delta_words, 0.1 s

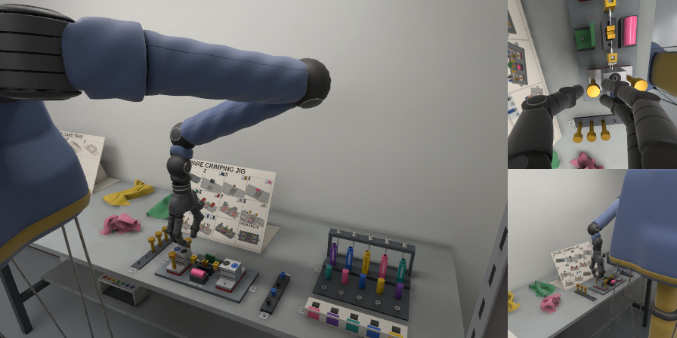R -244 642 962, 0 100 -1, -57 0 -82, 28, tips 0 -26 176, 15 24 178, -15 24 178. Base. Camera 1543, -1 38 92, 100 3 0

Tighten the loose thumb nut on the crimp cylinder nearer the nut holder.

R left 1 away 1 ccw 26 close 1t500501500i500500500m500500500 B500500500
